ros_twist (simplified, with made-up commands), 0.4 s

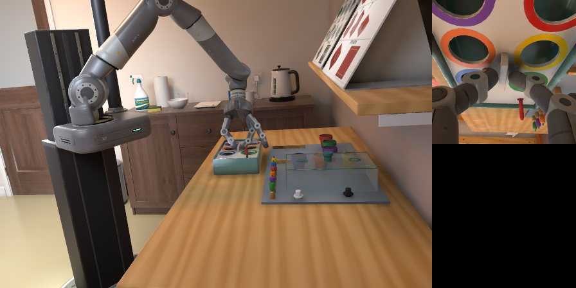R 364 402 76, 24 -36 -90, 84 54 1, 12, tips 0 -19 176, 30 97 175, 0 16 179, -30 97 175. Base. Camera 1184 -564 422, -67 69 -26, 73 68 -9

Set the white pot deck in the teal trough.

twist: {linear: {x: 0.000, y: 0.001, z: -0.001}, angular: {x: 0.00, y: 0.00, z: 0.00}}
gripper: {position: 0.021}
thumb: {thumb_x: 0.000, thumb_y: -0.006, thumb_z: 0.000}
index: {index_x: 0.000, index_y: 0.035, index_z: -0.026}
middle: {middle_x: 0.000, middle_y: 0.000, middle_z: 0.000}
ring: {ring_x: 0.000, ring_y: 0.034, ring_z: -0.024}
cmd_vel: {linear: {x: 0.000, y: 0.000}, angular: {z: 0.000}}
